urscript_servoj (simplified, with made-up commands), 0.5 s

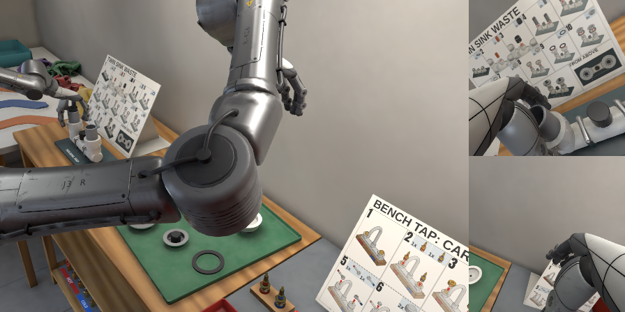R joints 89 54 -48 89 -111 94 -131, 667 -140 490, 0 0 -100, 100 0 0, 104, tips 9 -10 133, 25 112 135, 7 113 135, -11 113 131. L joints -36 84 6 99 60 -29 37, 404 748 111, -1 0 -100, -93 -37 1, 69, tips 12 -8 134, 26 -93 136, 7 -94 135, -11 -43 71. Torso joints 846. Base. Camera 239 -785 843, 42 75 -51, 88 -46 5
right: servoj([1.5465, 0.9448, -0.8366, 1.5540, -1.9355, 1.6485, -2.2879])
right: rq_move(0)
right: set_thumb([0.009, -0.010, 0.133])
right: set_index([0.025, 0.112, 0.135])
right: set_middle([0.007, 0.113, 0.135])
right: set_ring([-0.011, 0.113, 0.131])
left: servoj([-0.6224, 1.4646, 0.1005, 1.7198, 1.0400, -0.5135, 0.6388])
left: rq_move(85)
left: set_thumb([0.012, -0.008, 0.134])
left: set_index([0.026, -0.093, 0.136])
left: set_middle([0.007, -0.094, 0.135])
left: set_ring([-0.011, -0.043, 0.071])
set_torso([0.846])
set_base([0.000, 0.000, 0.0000])

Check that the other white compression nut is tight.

right: servoj([1.5453, 0.9446, -0.8371, 1.5547, -1.9361, 1.6477, -2.2873])
left: servoj([-0.6215, 1.4633, 0.0992, 1.7190, 1.0387, -0.5130, 0.6388])
left: rq_move(117)
left: set_thumb([0.013, -0.015, 0.134])
left: set_index([0.026, -0.087, 0.136])
left: set_middle([0.007, -0.086, 0.135])
set_base([0.000, 0.000, 0.0001])
